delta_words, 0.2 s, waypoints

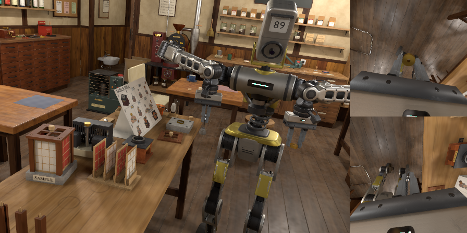R 176 410 1187, 0 100 0, -99 0 11, 7. L 514 420 1039, 0 100 0, -100 0 8, 32. Base. Camera 663, 4 33 94, 99 -11 0

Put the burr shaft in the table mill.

R up 1 tipaway 0 close 7 L right 0 tipaway 0 close 10 B499500500
